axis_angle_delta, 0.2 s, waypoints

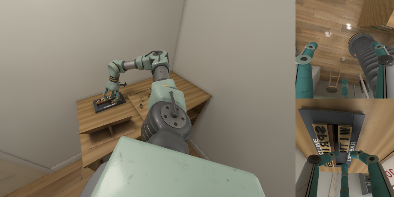R 453 -521 911, 24 24 -94, -36 92 15, 34, tips 0 -26 146, 21 12 147, -21 12 146. L 423 161 1088, 0 0 -100, 0 -100 0, 142, tips 0 82 147, 71 -41 147, -71 -41 147. Base. Head -74 43. Camera 48 -82 1412, 20 -70 -68, -96 -27 0

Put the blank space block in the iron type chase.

right position: -4.7 -1.2 0.8; rotation: -0.15 0.10 0.98 7.6; gripper: 2.9; thumb: 0.0 0.2 -0.1; index: -0.3 -0.2 -0.2; middle: 0.2 -0.1 -0.1
left position: 0.0 0.0 0.0; rotation: -0.67 -0.74 0.04 0.1
base: 0.0 0.0 0.0
